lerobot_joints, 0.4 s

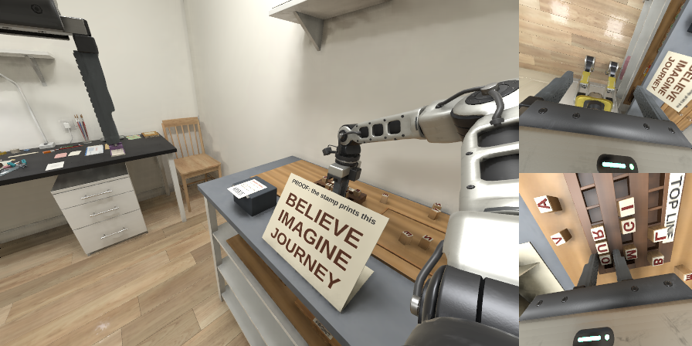R joints -21 115 -9 74 -57 70 -19, 364 -601 54, 0 0 -100, -1 -100 0, 28. L joints 128 10 -76 77 -55 115 -100, 341 5 356, 0 0 -100, 0 -100 0, 110. Torso joints 311. Base. Camera 112 -57 396, 71 -56 -43, -62 -78 0
{"right_j1.pos": -20.8, "right_j2.pos": 115.2, "right_j3.pos": -8.7, "right_j4.pos": 73.8, "right_j5.pos": -56.7, "right_j6.pos": 69.6, "right_j7.pos": -18.8, "right_grip.pos": 25, "left_j1.pos": 128.0, "left_j2.pos": 9.8, "left_j3.pos": -75.6, "left_j4.pos": 76.6, "left_j5.pos": -54.8, "left_j6.pos": 115.4, "left_j7.pos": -100.0, "left_grip.pos": 100, "t1.pos": 310.6, "forward.pos": 0.0, "left.pos": 0.0, "turn_left.pos": 0.0}

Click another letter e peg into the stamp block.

{"right_j1.pos": -18.3, "right_j2.pos": 116.3, "right_j3.pos": -9.3, "right_j4.pos": 73.5, "right_j5.pos": -56.1, "right_j6.pos": 72.0, "right_j7.pos": -19.1, "right_grip.pos": 25, "left_j1.pos": 128.0, "left_j2.pos": 9.8, "left_j3.pos": -75.6, "left_j4.pos": 76.7, "left_j5.pos": -54.7, "left_j6.pos": 115.4, "left_j7.pos": -100.0, "left_grip.pos": 100, "t1.pos": 310.8, "forward.pos": 0.1, "left.pos": 0.0, "turn_left.pos": 0.0}
